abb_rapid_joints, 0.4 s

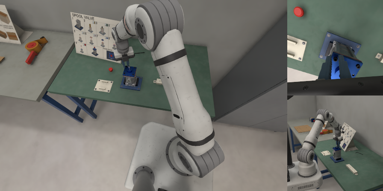R joints -46 43 87 0 50 -167, 485 435 159, -1 0 -100, 54 -84 0, 15. Torso joints 555. Camera -14 168 767, 45 13 -88, 28 -96 0
MoveAbsJ [-45.6,43.2,86.7,0.2,50.5,-167.4], vmax, fine, tool0;
g_MoveTo 14.7;
Set_torso [555.0];

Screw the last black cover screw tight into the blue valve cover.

MoveAbsJ [-45.5,43.2,86.7,0.4,50.5,-152.5], vmax, fine, tool0;
g_MoveTo 0.0;
